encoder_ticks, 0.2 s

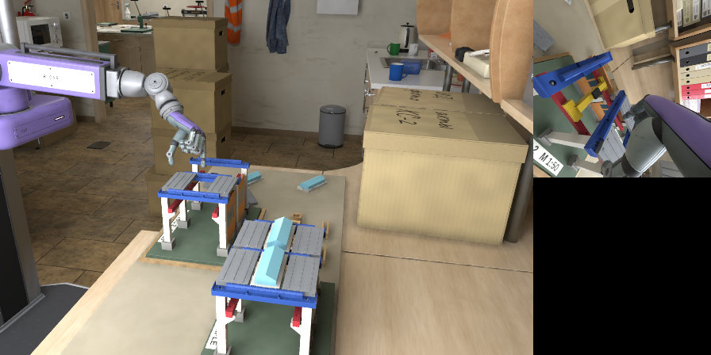R joints -8 85 15 -36 -50 5, 660 -12 227, 6 -55 -84, 99 11 0, 47, tips 15 2 122, 15 93 122, 7 36 86, -8 31 78, -18 32 70. Torso joints 695. Base. Camera 1198 -1077 673, -26 89 -38, 96 29 2
1953,3019,15,1633,1474,2108,47,15,2,122,15,93,122,7,36,86,-8,31,78,-18,32,70,695,0,0,2048

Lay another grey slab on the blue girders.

1905,3047,16,1681,1435,2123,53,15,-2,122,15,96,121,6,36,86,-8,31,78,-18,33,70,694,0,0,2048
